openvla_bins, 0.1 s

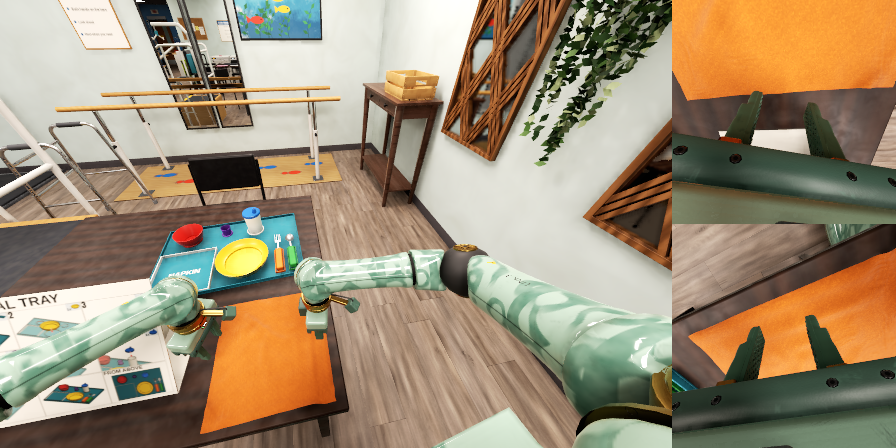R -43 272 605, 0 76 64, 1 64 -76, 46. L -317 303 568, 0 76 65, -9 64 -76, 46. Base. Head -18 40. Camera 678, 0 -77 -64

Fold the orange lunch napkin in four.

128 128 129 128 128 128 106 128 129 129 128 127 127 107 128 128 128 128 128
